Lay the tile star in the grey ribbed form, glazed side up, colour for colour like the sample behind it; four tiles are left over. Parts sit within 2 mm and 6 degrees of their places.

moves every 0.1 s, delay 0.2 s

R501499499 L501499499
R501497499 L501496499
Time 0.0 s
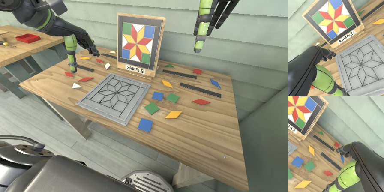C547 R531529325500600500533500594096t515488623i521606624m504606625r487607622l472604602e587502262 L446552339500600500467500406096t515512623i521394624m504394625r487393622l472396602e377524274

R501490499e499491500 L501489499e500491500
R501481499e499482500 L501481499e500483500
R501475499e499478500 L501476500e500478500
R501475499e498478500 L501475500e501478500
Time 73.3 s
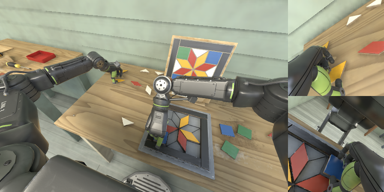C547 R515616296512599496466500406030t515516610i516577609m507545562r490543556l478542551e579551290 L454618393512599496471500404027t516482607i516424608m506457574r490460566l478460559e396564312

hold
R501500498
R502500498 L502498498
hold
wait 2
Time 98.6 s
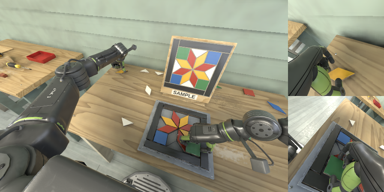C547 R545616285496599488406500534029t516518608i516578608m507545564r490543557l478542551e626546238 L454618423509599508564500423026t517481606i517424607m507456574r490460566l479461560e433564330

R501499498500499500500 L500504497
R501499498501498500500 L500509496
R501502498 L499511497
R500505498500499500500 L499511498
R500506499 L500509499
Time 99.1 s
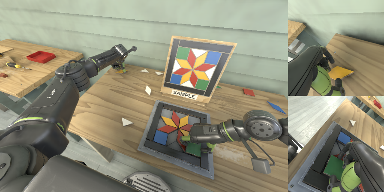C547 R545616285496599488406500533029t516518608i516578608m507545564r490543557l478542551e626546238 L454620422509599508564500423026t517481606i517424607m507456574r490460566l479461560e432565330

R500504500 L501506499
R500501499 L500503499
hold
hold
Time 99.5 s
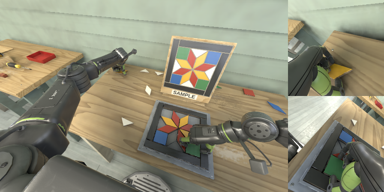C547 R546619285496599488405500532029t516518608i516578608m507545564r490543557l478542551e626547239 L454624422509599508564500423025t516481606i517424607m507456574r490460566l479461560e433567330

R500499500t500511497i502488497m500500499r500500499 L500499499t500501501
R499497500t500504499i501496499 L500496499t500496500i500505500
R499497499t500499500i500501502m500500501r500500501 L500495499500501500500
Rt500497501i499503504m500500501r500500501 Li500505500
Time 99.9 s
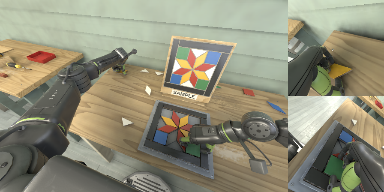C547 R546619285496599488405500532029t516518608i516578608m507545563r490543556l478542551e626547239 L454624422509599508564500423025t516481606i517425607m507456574r490460566l479461560e433567330

L499497499i501505500
Rt499496502i499501500m500499502r500499502l500499501 Lt500503500i500501500
Rm500499503 Lt500501500i500502499m500500499r500500499l500500499
Ri500500499l500500501 Lt500497499i500503498m500500497r500500497l501500497
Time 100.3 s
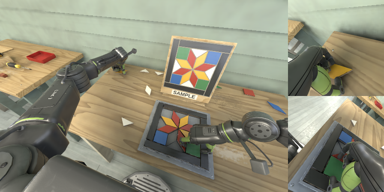C547 R545618284496599488405500532032t516515608i515580611m507545564r490543557l478542551e626547238 L454623422509599508564500423020t516478606i517430608m507456574r490460566l479461560e432566330

Rm500500503r500500502l501499502 Lt501493499i501506498
R500498499l501499502 Lm500500497r500500497
R500493499l501499502 L500495499t501494499i501506499m500500497r500500497l501499497
R501487500500501500500t500497504i500503504m500500502r500499502l500500502 L500491499i501507498m500500497
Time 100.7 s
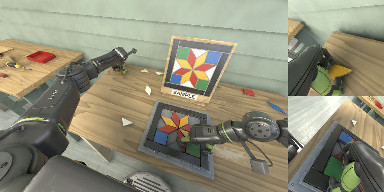C547 R545618284496599488405500532033t515513609i515580610m507544568r490542559l478541553e626547238 L454623422509599508564500423019t516478606i517431607m507456571r490460563l479461557e433566330

R508488501500506500500m500500503r500498503l500499504 L500487498m500500497r500500497
R515491503500513500500t500498503m500500504r500498503 L500486497t500494498m500500497r500499497l500500498
R524491506500520500500m500500504r500499503l501499503e506497471 L505487489500506500500m500500497l500500498
R531490508500526500500e506498464 L512489478500513500500
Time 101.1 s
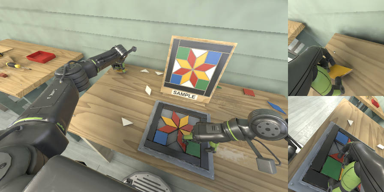C547 R548614285496599488408500538038t515511613i515583614m507544571r490540562l478539557e627546236 L454619422510599508564500423018t517477607i517432607m507456568r490460560l479460554e432565330

R535492510500530500500r500500502l501500502e505502462 L518488467500519500500m500500497r500499498l500499498e464493489
R537496510500532500500e503506465 L523487458500524500500e462492487
R539499511500532500500e502511468 L527492451500529500500e462496484
R539500511500533500500r500500501e501513472 L530498446499533500500m500499499r499499499l500499499
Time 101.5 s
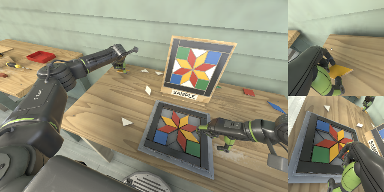C547 R561611290491599491430500572038t515511613i515583614m507544574r490540565l479539559e629546221 L461614412511599506545501411018t517477607i517431608m507456564r490459557l479459552e421563327

R539500511500533500500 L532500445499534500500
R538499511500533500500 L532500445499534499500
R538499510500533499500 L532500445499533499500
R538499510500533499500 L532499445499533500500
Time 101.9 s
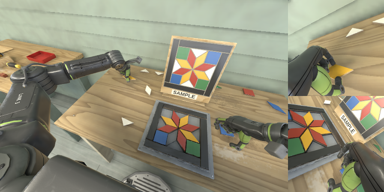C547 R579611295488599497473500596038t515511613i515583614m507544574r490540566l479539560e629551209 L474613389512599501499501400019t517477607i517431608m507455563r490458556l478458551e406562321

R538500511500533500500 L532499444499534500500
R537502511500533500500 L532500444499534499500e498499498
R532507510500529500500 L532500445499534499500e502499501
R527512508500524500500 L532499445499534500500e507499505
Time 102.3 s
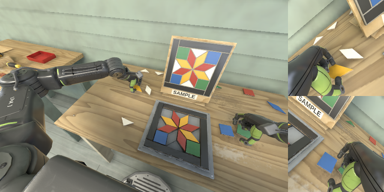C547 R596611301488599503523500597038t515511613i515583614m507544574r490540566l479539560e629552206 L488613365510599495451501413019t517477607i517431608m507455563r490458556l478458551e401562317

R521512505500518499500 L532500444499533500500e512500508
R515507504500513499500 L533499445499533500500
R508502502500509500500 L532499445499533500500
R504500501500505500500 L532499444499533499500
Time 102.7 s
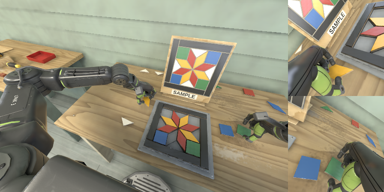C547 R607616304490599507554500584038t515511613i515583614m507544574r490540566l479539560e629552210 L502613341506599490415500447019t517477607i517431608m507455563r490458556l478458551e403562319

L532499444499533499500
L530501446500533500500
R499499499 L527504452500529500500e539505514
L522507460499523500500e537506510
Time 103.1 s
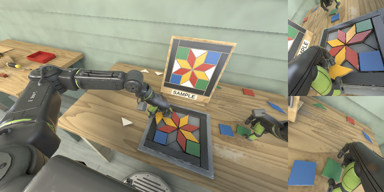C547 R609616305490599507559500581038t515511613i515583614m507544574r490540566l479539560e629552211 L516613317501599488400500495019t517477607i517431608m507455563r490458556l478458551e415564325

L516506470499518500500e529505507
L511503479500513499500
L506501486500508499500
L503500492500504500500
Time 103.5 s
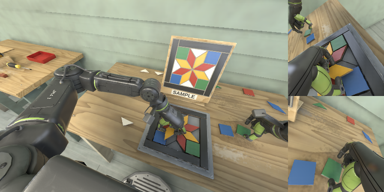C547 R609616305490599507559500581038t515511613i515583614m507544574r490540566l479539560e629552211 L525616301496599488404500528019t517477607i517431608m507455563r490458556l478458551e430566330

L501499496500502500500t499494497r500499499
hold
L499499500
hold
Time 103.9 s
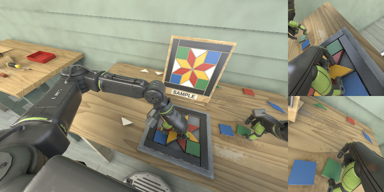C547 R609616305490599507559500581038t515511613i515583614m507544574r490540566l479539560e629552211 L527616298496599489406500534019t517477607i517431608m507455563r490457556l478458551e434567331

R499500499
R499503499 L499500500500499500500
R500507499 L499502500
R499510500e500498504 L499504500
R499510500 L499505500
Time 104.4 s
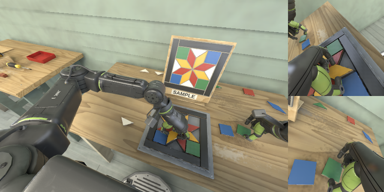C547 R609617305490599507559500581038t515511613i515583614m507544574r490540566l479539560e629552211 L527616298496599489406500533019t516477607i517431608m507455563r490457556l478458551e434567331

R499507500 L499504500
R499505499 L499502499
R499504499 L499501499
R500504499
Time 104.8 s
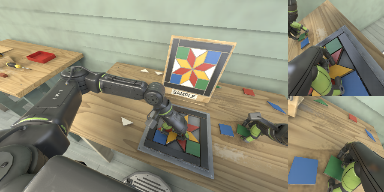C547 R609621305490599508559500581038t515511613i515583614m507544574r490540566l479539560e629552213 L527618298496599489406500533019t516477607i517431608m507455563r490457556l478458551e434568331

Rt501500501
hold
R500503499t501504496i500495493 Lt500496498i501506498
R500501499t501505494 L499500500t500499500i500502500
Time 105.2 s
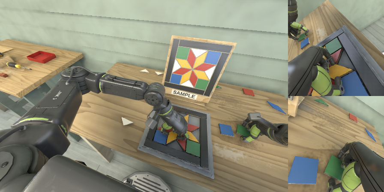C547 R609621305490599507559500581037t515511613i515583614m507544574r490540566l479539560e629552213 L527618298496599489406500533019t516477607i517431608m507455563r490457556l478458551e435568331

R499499499t501505495i501496495 L499499500t500501500i500499500
R499498499t500499501i500501500 Lt499503500i499497500
R499499499t500503502i501494500m500500499r500500499l500500499 Lt499503500
Rt500510501i501489498m500500497r500500497l500500497 Lt500502500i500498500
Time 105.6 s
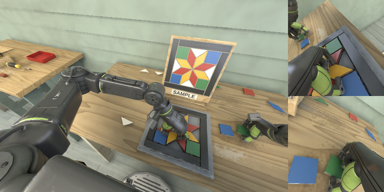C547 R609622305490599507559500581031t516515608i516579608m507544574r490540566l479539560e629552213 L527618298496599489406500533020t516478607i517430608m507455563r490457556l478458551e434568330

Rt501516498i502485496l501500497
Rm500500497r500500497 Li500499500
R499500500t501516494i502486494m500500497r500500497l501501497
Rm500500497
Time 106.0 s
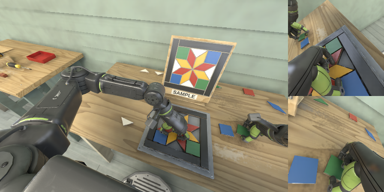C547 R609622305490599508559500581029t516516610i516577608m507544571r490540563l479539557e629552213 L527618298496599489406500533023t516480607i517428608m507455563r490457556l478458551e434568331

R499499499m500500497r500500497 L499498499
R499496499t501515496m500500497r500500497l500500498 L499493499
R499492500 L498488500500501500500t500501500i500497500m500501502r500501502l500501501
R498487500m500500497r500501497l500500498 L492489502501507499500i500498500m500501506r500502504l500502504
R497485500500499500500 L484492504502513499500r500502507l501502506
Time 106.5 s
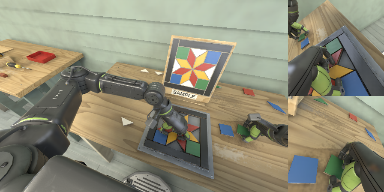C547 R609621304490599507559500581029t516517608i516577608m507544567r490540560l479540554e629552212 L527617298496599489406500533023t516480607i517428608m507455563r490457556l478458551e434567331

R489487502500494500500 L476492506503521499500m500500506l500500504
R479490505500487500500m500501498r499501499l500501499 L470492508503527498500m500500506l501500502
R467489509500480500500 L466494510503532497500r500500502l500500502
R459488512500474500500 L463497511503534496500r500500502e486500496
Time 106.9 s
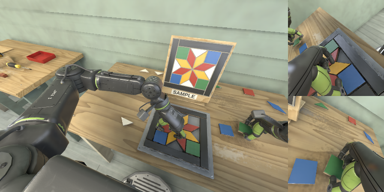C547 R607616305490599507556500583029t516517608i516577608m507544564r490541557l479540552e629551212 L521613300495600493414500551025t516481607i517426608m507456569r490459562l478460556e430566330

R453491513500470500500r500502499l500501499e499488524 L462499511503535496500m500500501r500500502e486500496
R450495514500468500500 L462499511502536496500r500500502l500500502e488501496
R448498515501468500500 L462499512502536496500m500500501e488501496
R448500514501468500500 L462501512501535495500l501500501e489500496
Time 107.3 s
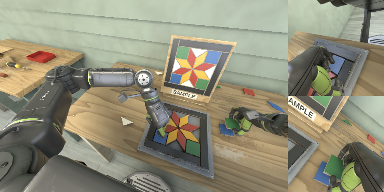C547 R591613310488599502522501598029t516517608i516577608m507545563r490542556l478541551e629548219 L506612305499600499448500585025t516481607i517426608m507456573r490459564l478460558e423567328

R448499514500468500500 L462501512500535495500
R448498514500467500500 L462502512500535496500l501501501
R448498514501467500500 L466507511500531496500
R449499514501468500500 L472512509500526497500
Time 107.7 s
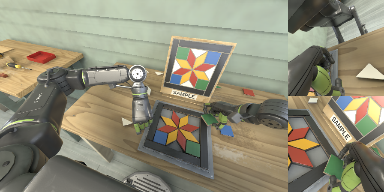C547 R568613316489599496473501596029t516517608i516577608m507545563r490543556l478542551e626543236 L490613310507600499499501600025t516481607i517426608m507456574r490459566l479460559e418567326

R449500514501468500500 L479511507500520498500
R450501514500468500500 L485507505499514499500
R455505512500471500500e473519542 L490504503499509500500
R462508509501476501500e474516534 L495501501500505500500
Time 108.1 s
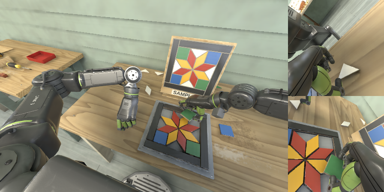C547 R546613322492599491431501572029t516517608i516577608m507545563r490543556l478542551e618544256 L478617314512599495538500593025t516481607i517426608m507456574r490460566l479461560e414569324

R472507506501482501500e479515525 L498499499e501497501
R480504504501487500500
R488500502501492500500
R494500501500495500500
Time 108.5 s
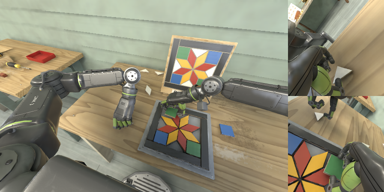C547 R529616326495599488409500542029t516517608i516577608m507545563r490543556l478542551e607551272 L475618314512599493546500589025t516481607i517426608m507456574r490460566l479461560e414569323

R498499500
hold
hold
hold
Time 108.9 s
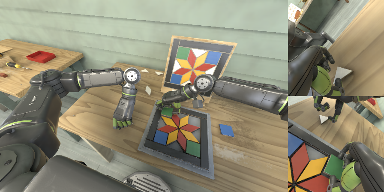C547 R525617327496599488406500533029t516517608i516577608m507545563r490543556l478542551e603553275 L475618315512599493546500589025t516481607i517426608m507456574r490460566l479461560e413568323

R500499499
hold
L502499499
hold
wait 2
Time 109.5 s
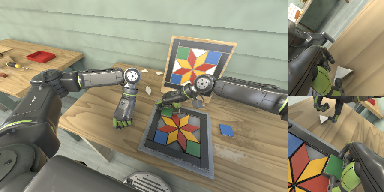C547 R525617327496599488406500534029t516517608i516577608m507545563r490543556l478542551e603553275 L476618315512599493546500589025t516481607i517426608m507456574r490460566l479461560e414568324

R501499498 L499504499500499500500
R502500498 L498508499500498500500
R502502499 L499511499500498500500
R501503499 L500511500
R500503499 L501509500
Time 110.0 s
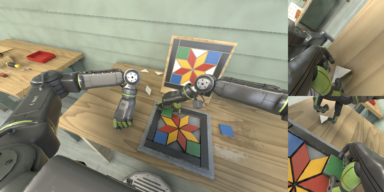C547 R526617327496599488406500534029t516517608i516577608m507545563r490543556l478542551e604554275 L475620315512599493544500590025t516481607i517426608m507456574r490460566l479461560e413569323

R500502499 L500506499
R500501499
L500503499
hold
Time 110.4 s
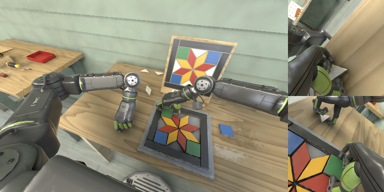C547 R526618327496599488406500534029t516517608i516577608m507545563r490543556l478542551e604555275 L475623315512599493544501590025t516481606i517426606m507456574r490460566l479461560e413571323

Li499499502
Lt501500500
R500499499
R500498500
Li499499503
hold
R501500499
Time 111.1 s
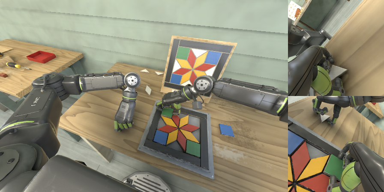C547 R526618328496599488406500534029t516517608i516577608m507545563r490543556l478542551e603555275 L475623315512599493544501590024t516481606i517426606m507456574r490460566l479461560e413571323

hold
R500500500 Li499498503
hold
R500500499
Lt500500501i499497504
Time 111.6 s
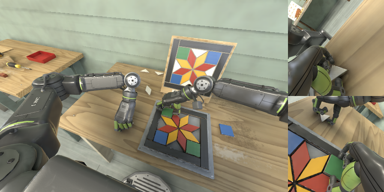C547 R526618328496599488406500534029t516517608i516577608m507545563r490543556l478542551e603555276 L475623315512599493544501590024t517481606i517426607m507456574r490460566l479461560e413571323

Rt500511498i502488496
R500499499t500504500i501496499 L500499500501501499500
R500497499t500499501i500501500 L500495500501502499500t500496500i500504502
Rt500498503i500502501 L500496499501502500500t501494500i501506500
Ri499502501 Lt500495499i501507498
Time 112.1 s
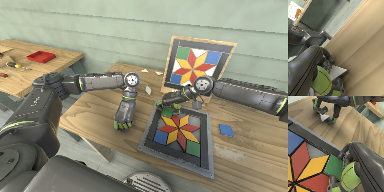C547 R526618328496599488406500534030t516517608i516577608m507545563r490543556l478542551e603555275 L475623315512599493544501590024t517481607i516426609m507456574r490460566l479461560e413571323

Lt500497499
R501499499 Lt499501499i500503498l500500499
Rt500498501 Lt500498499i501505498m500500497r500500498l500500498
Lr500500497l501500497
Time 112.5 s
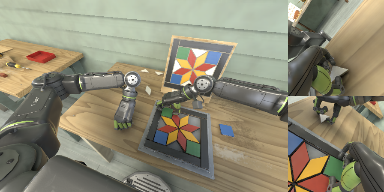C547 R526618327496599488406500534032t516516610i516579609m507545563r490543556l478542551e604554275 L475622315512599494546500589018t517476607i517431609m507456574r490460566l479461560e414570323

Rt499498501 Li500503499m500500497
R501499499 L501498499t500498499m500500497r500500497l501500497
R501493499 L501495499m500500497
R502488498t499495505i500502504 L500492499m500500497r500499498l500499498
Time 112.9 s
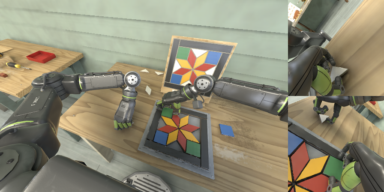C547 R526618328496599488406500534032t516515611i515580609m507545563r490543556l478542551e604554275 L475622315512599494546500589018t517477607i517432608m507456571r490460563l479461557e414570323

R510488495t500497502i500504505m500499503r500499502l500499502 L500488499
R521491491i500503504m500499506r500499504l500499503e514495486 L502486499e502488503
R533490487500499500500r500497505l501497504e520495479 L511488500e510485507
R542489484500498500500m500500506r500499506l501499505e524498472 L523491501500499500500e520490510
